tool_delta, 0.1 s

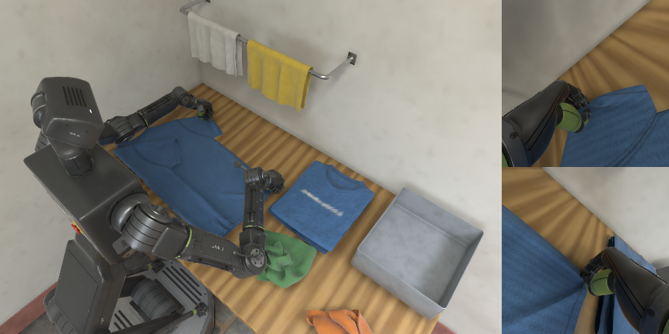R 72 1108 821, 1 100 3, 66 -3 75, 0, tips 11 50 119, 18 56 125, 2 57 126, -13 50 122, -27 52 109. L -217 1110 1238, 1 100 0, -66 1 -75, 2, tips 17 -46 118, 21 -61 123, 4 -65 123, -12 -67 122, -27 -69 110. Base. Camera 1924, 0 76 65, 100 0 0

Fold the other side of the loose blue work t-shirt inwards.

R499500502500500500500t508523487i502480491m502488495r500500500l500500500 L500503504499500500504t499507504i500502501m500501501r500504500l500504500 B500500500
